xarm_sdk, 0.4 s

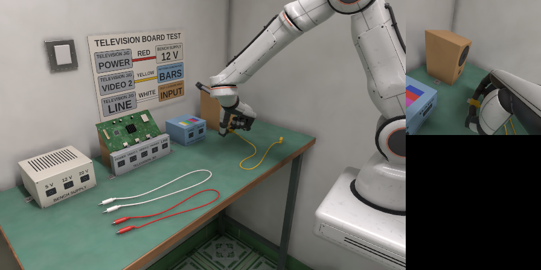R 618 -88 44, 25 -8 -96, -9 -99 6, 5, tips 25 49 154, 25 86 156, 9 64 90, -15 61 81, -31 59 73. Base. Camera 45 789 508, 57 -71 -41, -78 -63 0
arm.set_servo_cartesian([618.1, -88.3, 43.5, 176.6, -15.0, -4.4])
arm.set_gripper_position(29)
arm.move_thumb(24.6, 48.8, 153.9)
arm.move_index(25.5, 85.7, 155.9)
arm.move_middle(9.5, 63.9, 90.3)
arm.move_ring(-14.7, 60.6, 80.7)
arm.move_little(-31.4, 59.0, 73.1)
base.move(0.0, 0.0, 0.0)

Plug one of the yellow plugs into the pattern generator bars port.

arm.set_servo_cartesian([668.6, -35.5, 33.2, 176.0, -14.7, -6.5])
arm.set_gripper_position(0)
arm.move_thumb(25.5, 53.3, 152.3)
arm.move_index(26.1, 81.9, 154.4)
arm.move_middle(9.5, 64.2, 89.2)
arm.move_ring(-15.0, 60.9, 80.2)
arm.move_little(-31.0, 59.3, 72.2)
